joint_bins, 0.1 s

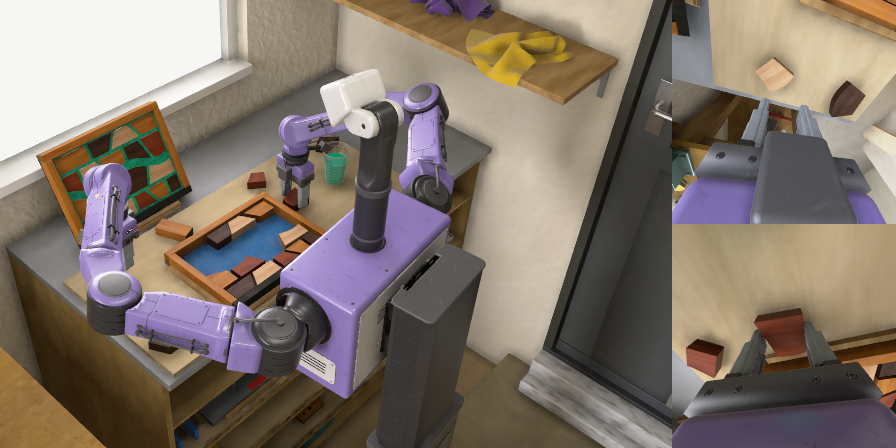R joints 120 61 41 98 -57 -78 -29, 502 -367 40, 0 0 -100, -99 17 0, 54. L joints 99 33 84 79 -47 -110 -9, 580 160 156, 0 0 -100, -100 0 0, 41. Torso joints 755. Base. Camera -550 1019 1457, 42 -63 -65, -81 -59 5

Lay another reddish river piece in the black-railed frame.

128 128 128 128 128 128 128 139 128 127 128 128 128 128 129 112 128 128 128 128
